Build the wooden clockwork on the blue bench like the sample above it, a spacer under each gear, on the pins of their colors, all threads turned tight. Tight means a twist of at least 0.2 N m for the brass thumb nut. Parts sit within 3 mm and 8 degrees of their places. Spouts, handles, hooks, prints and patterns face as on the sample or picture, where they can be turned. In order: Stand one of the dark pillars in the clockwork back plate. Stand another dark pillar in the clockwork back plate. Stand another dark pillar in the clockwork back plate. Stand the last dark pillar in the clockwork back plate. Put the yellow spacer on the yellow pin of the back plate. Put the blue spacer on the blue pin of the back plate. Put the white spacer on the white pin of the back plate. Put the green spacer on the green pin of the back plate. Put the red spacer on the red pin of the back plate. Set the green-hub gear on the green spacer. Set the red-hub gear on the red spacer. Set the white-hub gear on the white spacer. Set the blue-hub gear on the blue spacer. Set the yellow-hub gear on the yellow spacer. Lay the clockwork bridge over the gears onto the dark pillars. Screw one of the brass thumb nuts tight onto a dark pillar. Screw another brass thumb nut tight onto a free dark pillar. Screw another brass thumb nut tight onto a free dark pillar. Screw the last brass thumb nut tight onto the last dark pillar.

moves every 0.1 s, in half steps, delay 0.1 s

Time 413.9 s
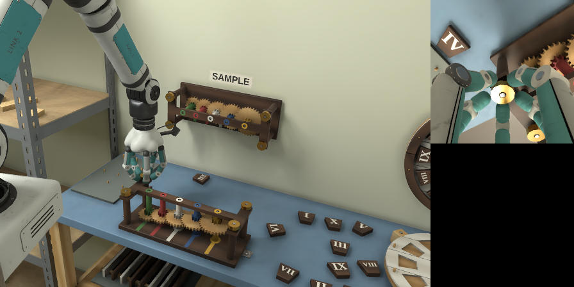C526 R458638491500600499464500407034t500475646i523493646m515521646r486520646l477493646e427497434

R500498497500492500500l499499501
R500498500500456500500t500501500m500499500
R500496500500416500500
R500496497500400500500
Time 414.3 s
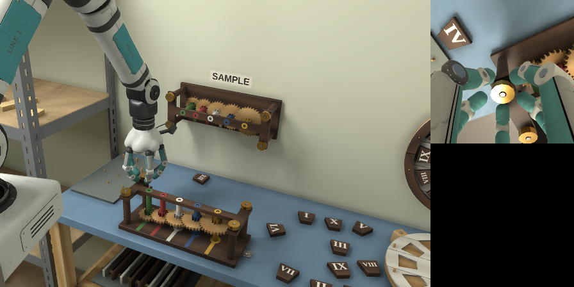C526 R458638491500600499487499401038t500473646i526492646m516522646r485522646l474491647e427497434

R500496497502396501500
R501496498502396501500
R501496498500396500500
R500498497500396500500
